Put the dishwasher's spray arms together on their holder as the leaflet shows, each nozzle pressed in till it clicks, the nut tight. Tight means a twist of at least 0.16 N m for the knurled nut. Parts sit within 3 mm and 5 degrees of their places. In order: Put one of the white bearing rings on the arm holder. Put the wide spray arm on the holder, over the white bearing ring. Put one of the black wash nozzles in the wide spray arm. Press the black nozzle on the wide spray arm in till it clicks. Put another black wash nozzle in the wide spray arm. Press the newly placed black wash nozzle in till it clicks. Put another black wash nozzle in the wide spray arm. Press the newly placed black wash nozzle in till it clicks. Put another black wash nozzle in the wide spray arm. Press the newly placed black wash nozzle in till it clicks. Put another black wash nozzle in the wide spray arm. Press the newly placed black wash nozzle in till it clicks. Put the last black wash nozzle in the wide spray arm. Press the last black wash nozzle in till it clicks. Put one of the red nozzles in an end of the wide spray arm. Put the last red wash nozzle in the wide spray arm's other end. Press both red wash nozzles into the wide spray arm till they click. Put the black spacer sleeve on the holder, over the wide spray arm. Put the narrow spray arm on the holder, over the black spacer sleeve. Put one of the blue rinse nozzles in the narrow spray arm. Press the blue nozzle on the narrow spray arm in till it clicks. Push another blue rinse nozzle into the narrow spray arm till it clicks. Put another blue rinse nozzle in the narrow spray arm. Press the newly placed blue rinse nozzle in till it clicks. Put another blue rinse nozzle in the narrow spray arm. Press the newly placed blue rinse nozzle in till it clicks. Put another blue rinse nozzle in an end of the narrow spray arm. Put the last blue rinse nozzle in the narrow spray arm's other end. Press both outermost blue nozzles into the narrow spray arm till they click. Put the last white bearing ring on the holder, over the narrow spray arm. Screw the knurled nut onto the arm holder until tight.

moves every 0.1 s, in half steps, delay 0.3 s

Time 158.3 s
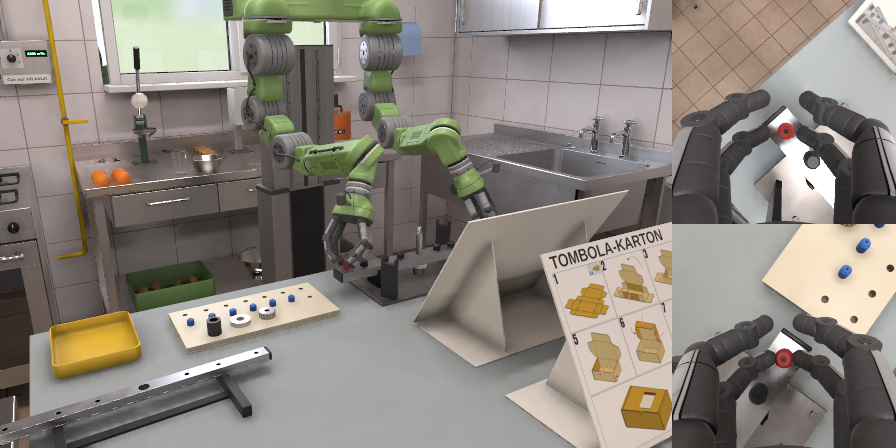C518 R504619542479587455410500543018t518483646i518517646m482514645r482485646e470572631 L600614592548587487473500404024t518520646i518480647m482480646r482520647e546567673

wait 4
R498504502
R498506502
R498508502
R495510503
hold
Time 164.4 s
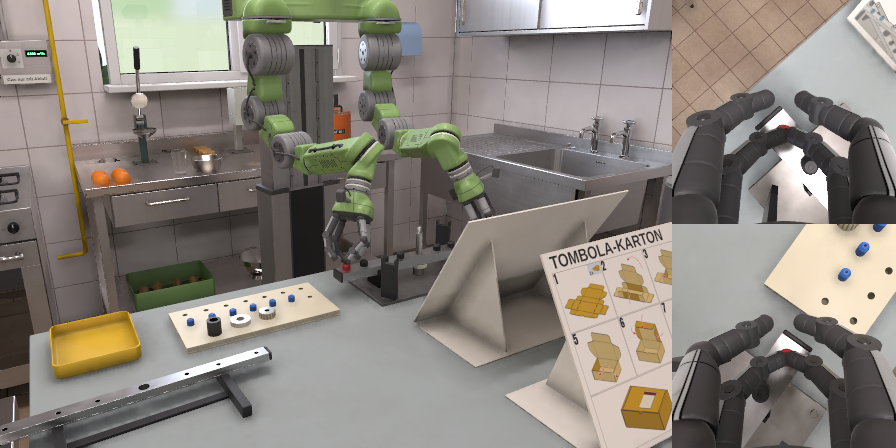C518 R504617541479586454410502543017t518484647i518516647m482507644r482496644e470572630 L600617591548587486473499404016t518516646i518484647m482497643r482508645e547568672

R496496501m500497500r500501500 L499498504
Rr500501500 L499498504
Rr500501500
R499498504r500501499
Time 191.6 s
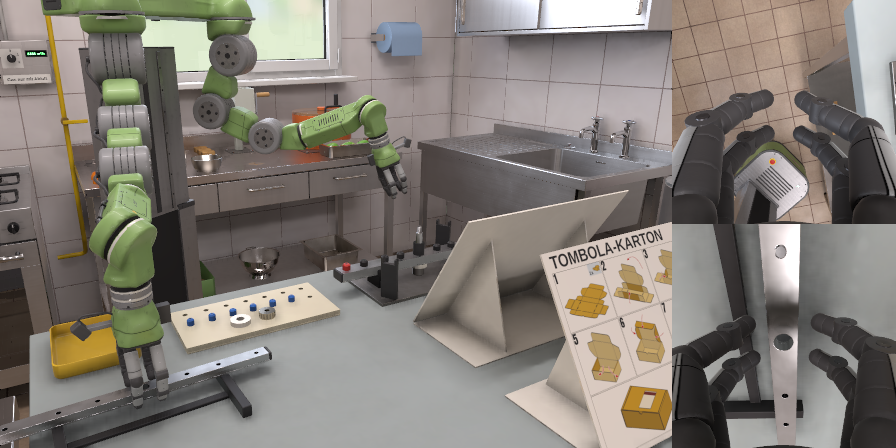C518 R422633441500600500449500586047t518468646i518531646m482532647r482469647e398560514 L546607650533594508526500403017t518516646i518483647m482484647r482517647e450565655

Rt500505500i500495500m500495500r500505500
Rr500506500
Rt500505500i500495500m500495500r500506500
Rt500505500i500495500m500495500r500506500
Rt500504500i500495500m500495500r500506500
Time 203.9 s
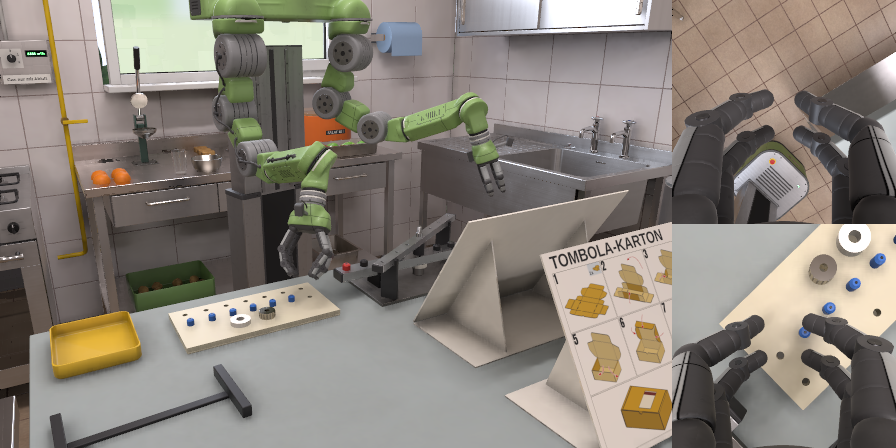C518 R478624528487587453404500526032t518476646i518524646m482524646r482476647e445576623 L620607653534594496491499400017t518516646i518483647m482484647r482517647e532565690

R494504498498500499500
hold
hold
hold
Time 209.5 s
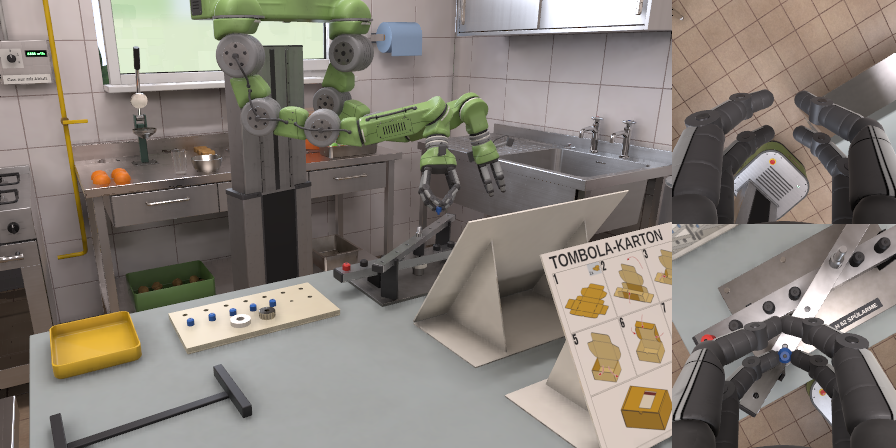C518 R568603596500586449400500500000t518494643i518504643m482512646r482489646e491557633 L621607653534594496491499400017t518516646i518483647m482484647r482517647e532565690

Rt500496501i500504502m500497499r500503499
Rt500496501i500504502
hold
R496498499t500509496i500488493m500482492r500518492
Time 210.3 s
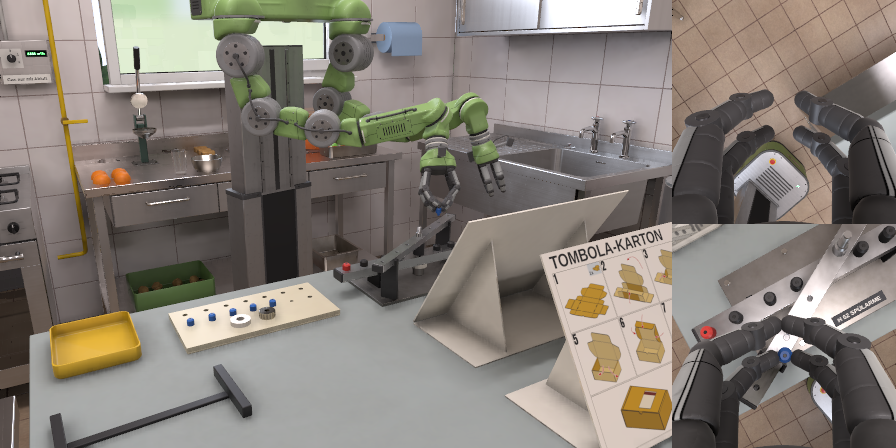C518 R568603597500586450400500500000t518493643i518504643m482513646r482488646e491557633 L621607653534594496491499400017t518516646i518483647m482484647r482517647e532565690

Rt501501499i500497499m500489496r500511496
Rt500495501i500505502m500497499r500503499
Rt500496501
hold
Rt500509496i500487494m500482492r500518492
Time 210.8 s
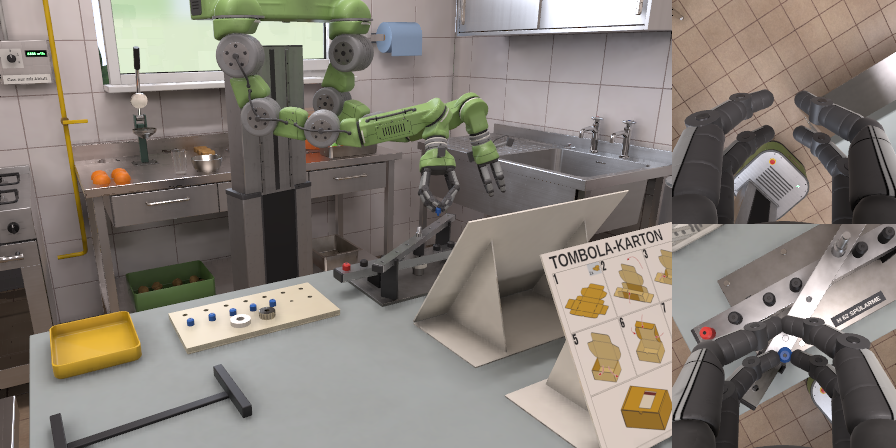C518 R568603596500586450400500500000t518492643i518505643m482513646r482488646e491557633 L621607653534594496491499400017t518516646i518483647m482484647r482517647e532565690

R497498497t500520490i500473483m500469482r500531482
R497500489t500523487i500469478m500463476r500537476
R496504482t500517491i500476485m500469482r500531482
R495508480t500509495i500485492m500477489r500523489
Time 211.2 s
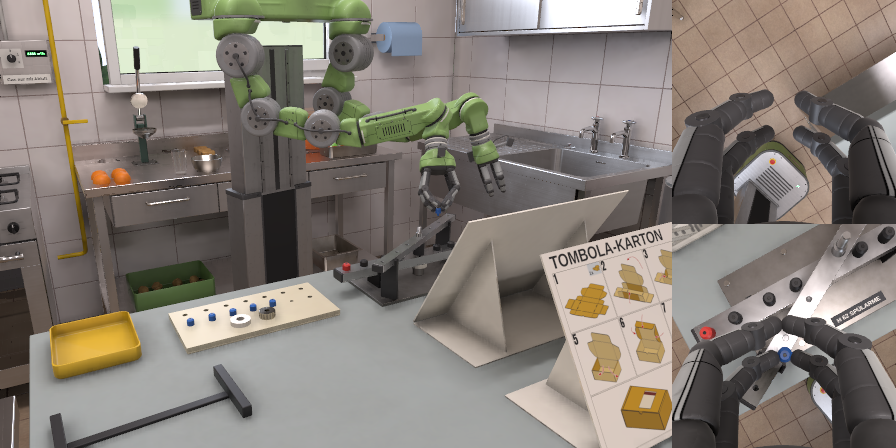C518 R568603596500586450400500500000t518493643i518504643m482513646r482488646e491557633 L621607653534594496491499400017t518516646i518483647m482484647r482517647e532565690

R496508484500500500500t500502498i500494497m500487494r500513494
R496510493t500495501i500504502m500496499r500504499
R496508499i500505502m500497499r500503499
R496508501t500497501
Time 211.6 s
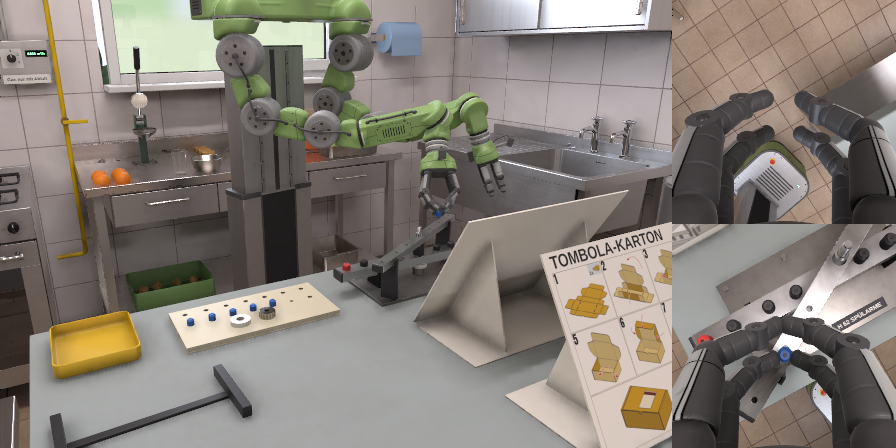C518 R568605593500586450400500500000t518493643i518504643m482513646r482488646e491558631 L621607653534594496491499400017t518516646i518483647m482484647r482517647e532565690

R498506501t500506498i500492496m500487494r500513494
R496506499t500517492i500477487m500473486r500527486
R496504499t500524487i500468478m500463477r500537477
Rt500518490i500476484m500469482r500531481
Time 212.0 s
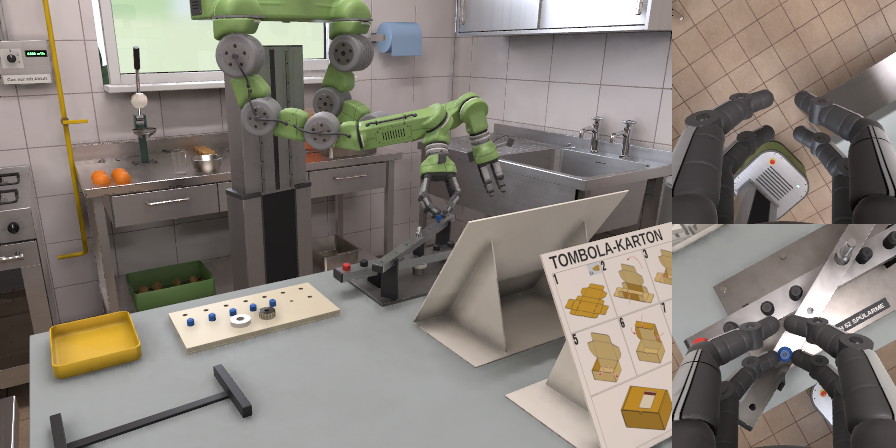C518 R568607592500586450400500500003t518489644i518508645m482514646r482488646e491558631 L621607653534594496491499400017t518516646i518483647m482484647r482517647e532565690

Rt500510495i500485492m500478490r500523489
R496502499t500503498i500494497m500487495r500513494
Rt500496501i500504502m500497499r500504499
Rt500496501i500505502m500497499r500503499
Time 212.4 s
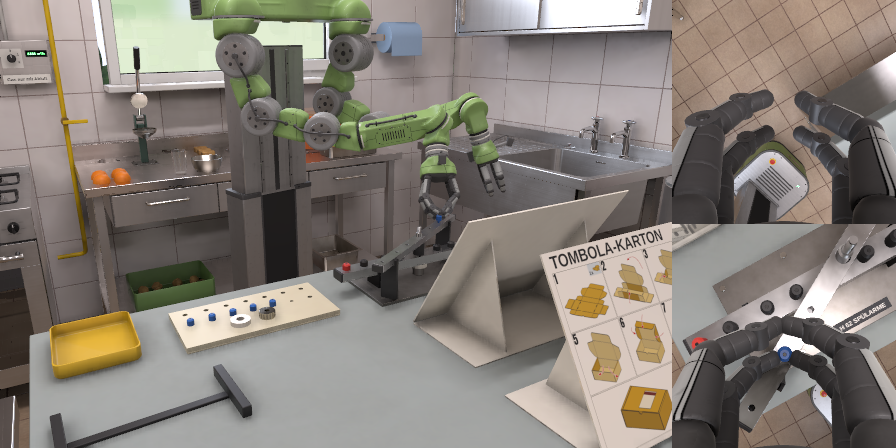C518 R568607592500587450400500500000t518494643i518504643m482512645r482489645e491559631 L621607653534594496491499400017t518516646i518483647m482484647r482517647e532565690

Ri500504502
Rt500505499i500493498m500488496r500512496
Rt500507497i500489495m500488497r500513496
Rt500490503i500512503m500486494r500514494
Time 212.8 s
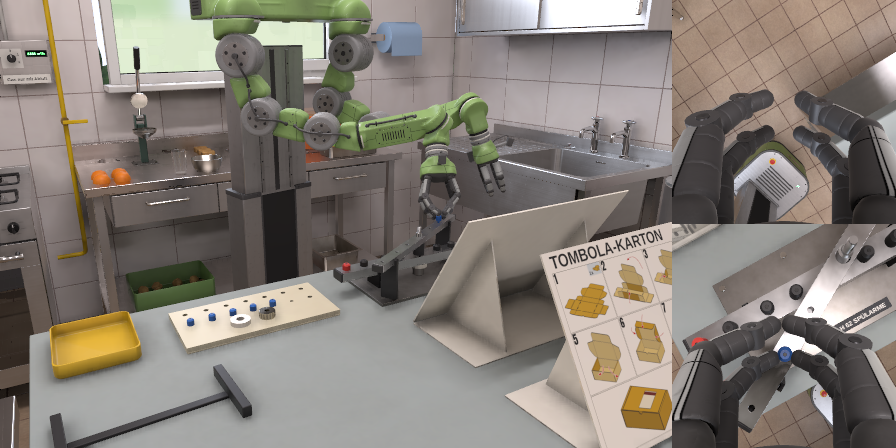C518 R568607592500587450400500500002t518490644i518508645m482513646r482488646e491559631 L621607653534594496491499400017t518516646i518483647m482484647r482517647e532565690

Rt500489503i500514503
Rm500486493
Rt501498501i500505501
Ri500501500
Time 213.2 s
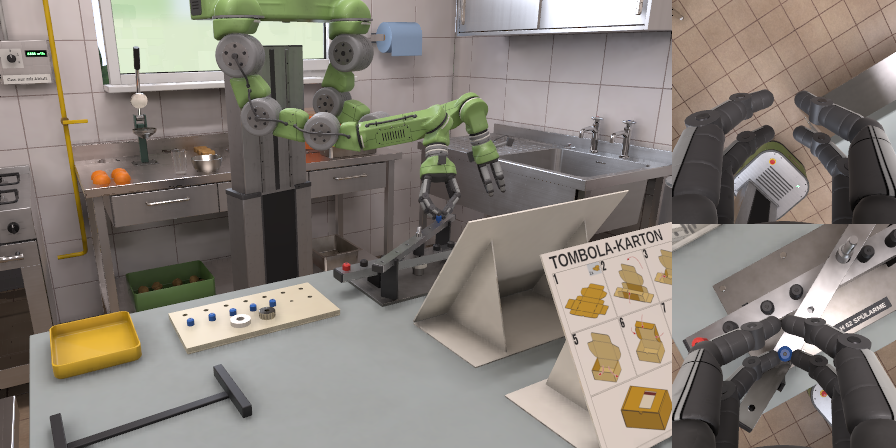C518 R568607592500587450400500500013t518484646i518513646m482513646r482488646e491559631 L621607653534594496491499400017t518516646i518483647m482484647r482517647e532565690

Rt500501500
Rt499500500i500501500
Rt499499500i500502500
hold
hold
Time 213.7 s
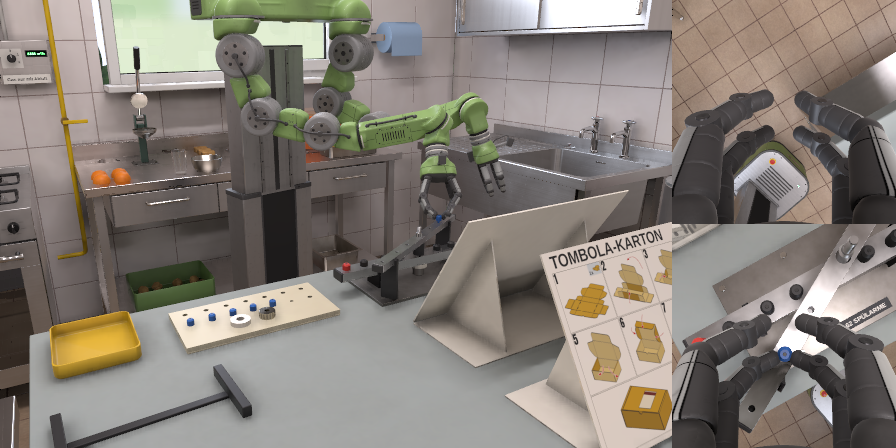C518 R568607592500587450400500500022t518481647i518519647m482513645r482488646e491559631 L621607653534594496491499400017t518516646i518483647m482484647r482517647e532565690

hold
R496506499
R496510499
R496514499
R496518499
R494518498
hold
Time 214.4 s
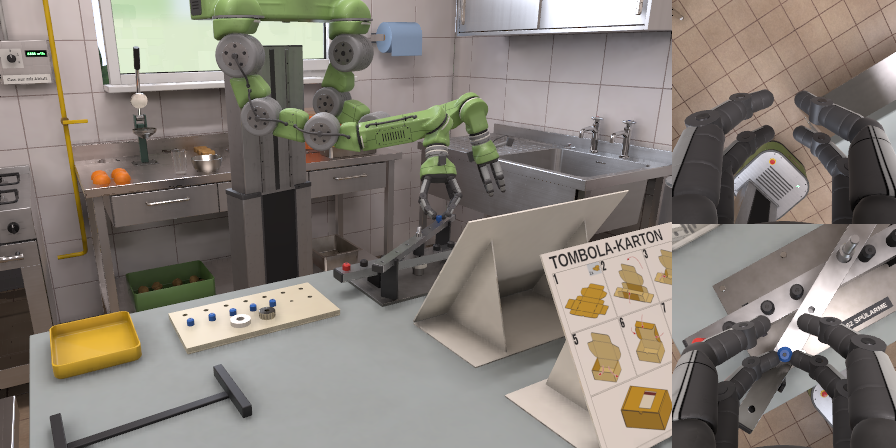C518 R568608592500586450400500500022t518481647i518519647m482512645r482488645e491559631 L620607653534594496491499400017t518516646i518483647m482484647r482517647e532565690

R495514497
hold
hold
R492504498t501502500i500498500m500491497r500511496
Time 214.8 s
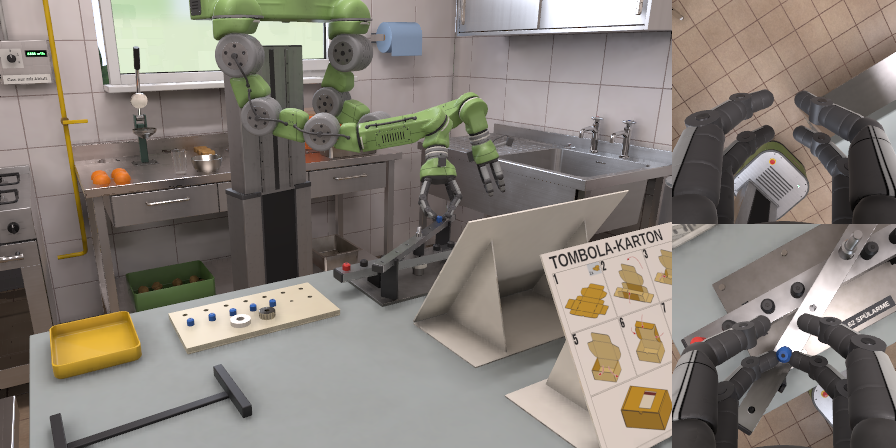C518 R568609593500587450400500500022t518481647i518519647m482511644r482488646e491559631 L620607653534594496491499400017t518516646i518483647m482484647r482517647e532565690

R492498498t500501500i500499500m500497499r500504499
R495498497t500499500i500501500m500501500r500501500
R496496499i500501500r500501500
R496488501t500499500r500501500
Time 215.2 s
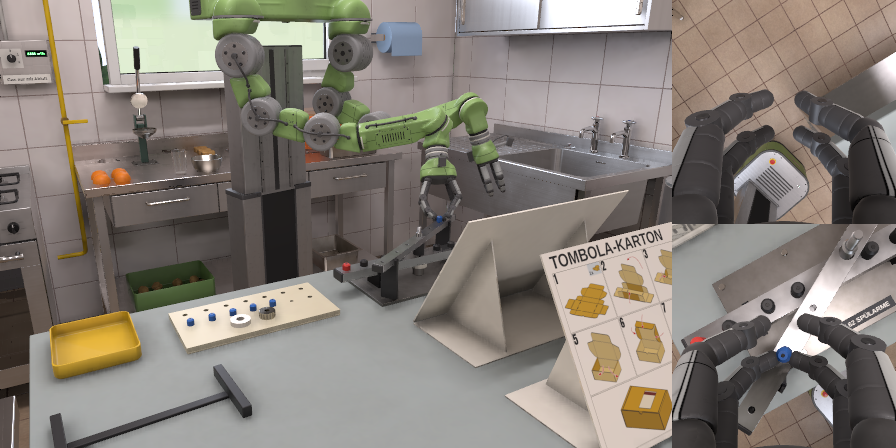C518 R568609592500587450400500500020t518482647i518519647m482511644r482487646e491559631 L621607653534594496491499400017t518516646i518483647m482484647r482517647e532565690

R496480501
R496474501r500501499
R496474501r500500499
R498484499i500499500m500503501r500496500
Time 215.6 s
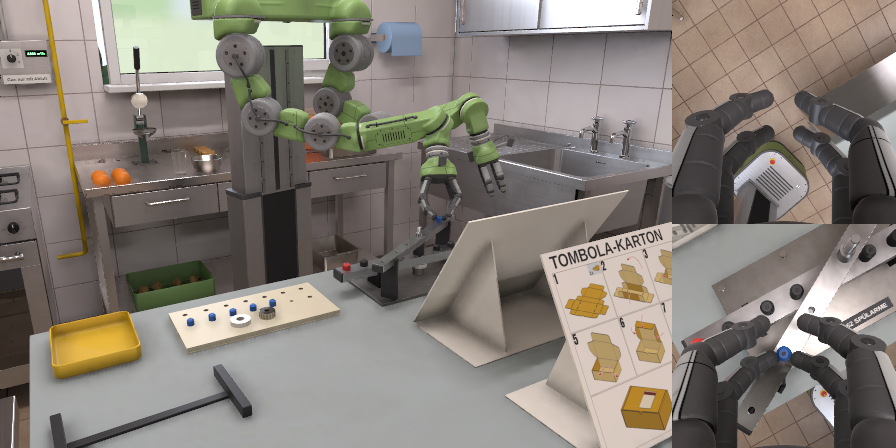C518 R568608592500587450400500500022t518481647i518519647m482513644r482486646e491559631 L621607653534594496491499400017t518516646i518483647m482484647r482517647e532565690

R498494499m500504502r500495501
Rm500505503
hold
Rt501503500i500498500m500490500r500509500
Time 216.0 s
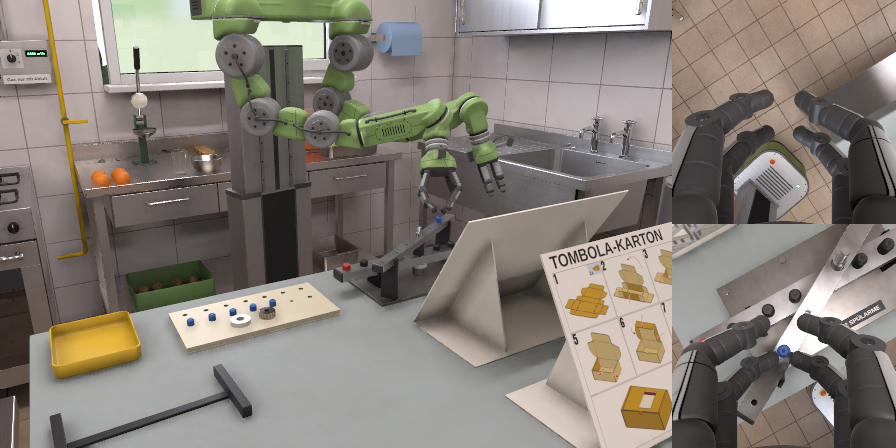C518 R568603592500586450400500500022t518481647i518519647m482513644r482486646e491557631 L620607653534594496491499400017t518516646i518483647m482484647r482517647e532565690

Rm500488498r500512498
Rt500502500m500489498r500512498
hold
Rr500503499
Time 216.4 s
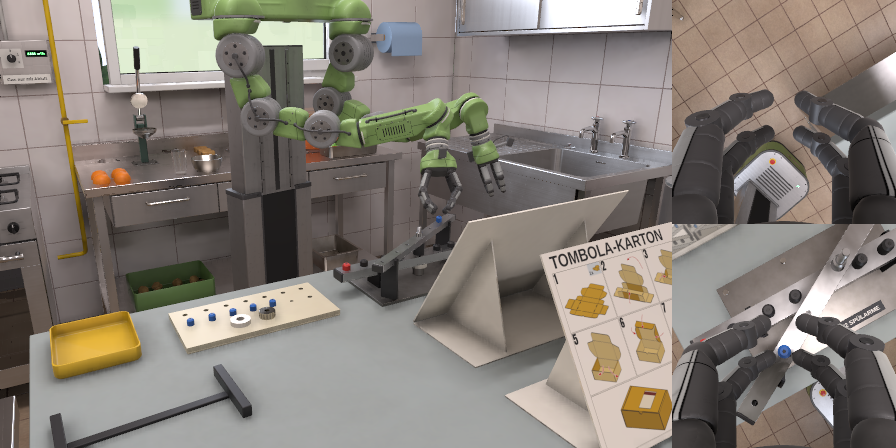C518 R568603592500586450400500500019t518483647i518518647m482513646r482487647e491557631 L621607653534594496491499400017t518516646i518483647m482484647r482517647e532565690

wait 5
R497502495
R498506491
R498508493
R496506499
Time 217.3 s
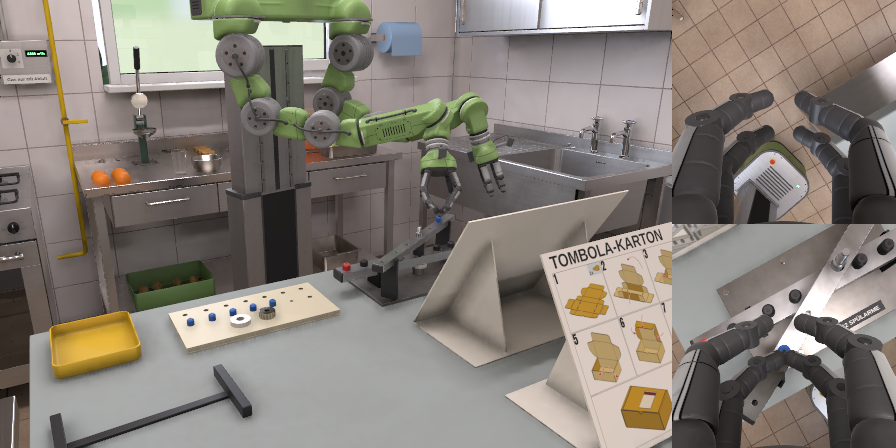C518 R568603592500586450400500500017t518484647i518517647m482507645r482493645e491557631 L621607653534594496491499400017t518516646i518483647m482484647r482517647e532565690

R496506501m500497499
R495510503m500495498
R495518503m500492496r500505498
R496524501m500491496r500508497
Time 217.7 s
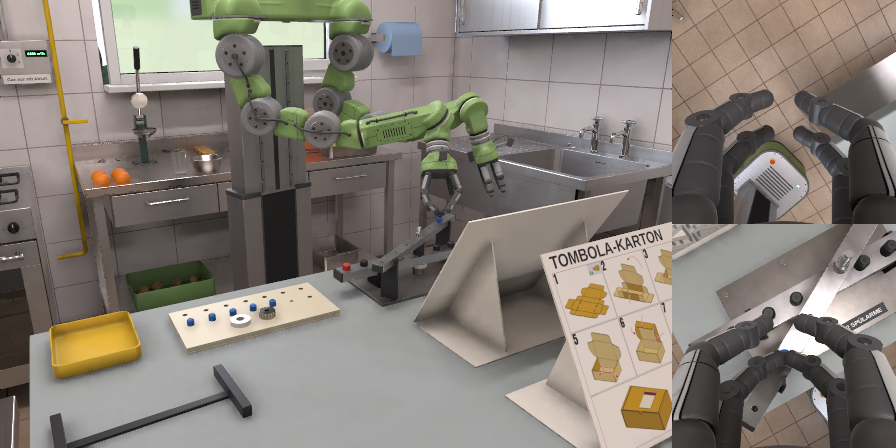C518 R568604591500586450400500500017t518484647i518517647m482507645r482493645e491558631 L621607653534594496491499400017t518516646i518483647m482484647r482517647e532565690

R494524500m500490496r500511495
Rm500489497r500515494
Rr500517492
R493522496m500490499
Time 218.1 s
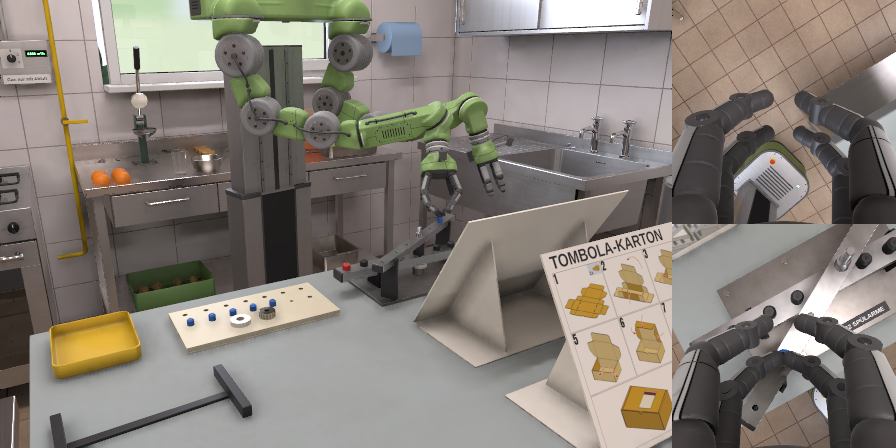C518 R568605591501586450400501500017t518484647i518517647m482505644r482491646e491558631 L620607653534594496491499400017t518516646i518483647m482484647r482517647e532565690

hold
R493512496
R493504494
R495502495
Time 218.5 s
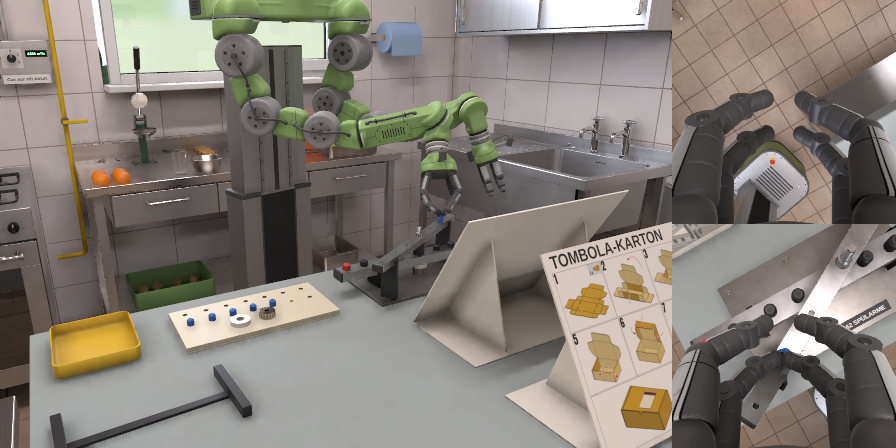C518 R568605592501587450400501500017t518484647i518517647m482504644r482491646e491558631 L620607653534594496491499400017t518516646i518483647m482484647r482517647e532565690

R495500495m500502499r500504499
Rm500501499
hold
R494500500r500505498
